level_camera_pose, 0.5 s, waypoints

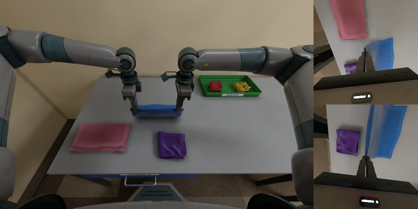R 113 463 373, 0 100 -8, 0 8 100, 4. L -111 462 372, 0 100 -8, 0 8 100, 4. Base. Head 0 49. Camera 1423, 0 75 66, 100 0 0
R528616343500600492500508600004 L472616343500600492500508600004 B500500500 E500500

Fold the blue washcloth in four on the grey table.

R528614338500600491500509600000 L472613338500600491500509600000 B501500500
